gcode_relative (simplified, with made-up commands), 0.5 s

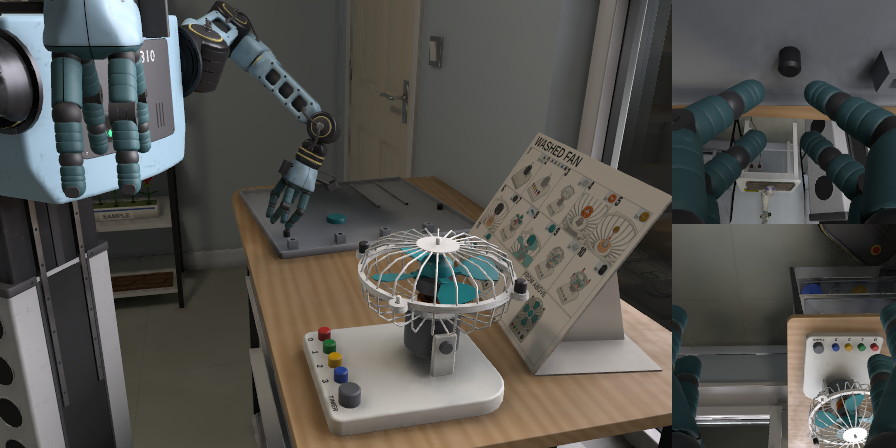R 342 -290 371, 0 0 -100, -57 82 0, 112, tips 19 -66 131, 19 66 131, -19 66 131, -19 -66 131. L 124 436 50, -36 -30 -88, 65 -76 0, 23, tips 18 20 131, 19 -19 131, -19 -20 131, -19 19 131. Base. Camera 676 -653 483, -34 88 -34, 93 36 1

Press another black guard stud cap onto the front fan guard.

T2 G91 G1 X1.6 Y-1.4 Z-9.6 A0.0 B0.0 C0.0 S22.9
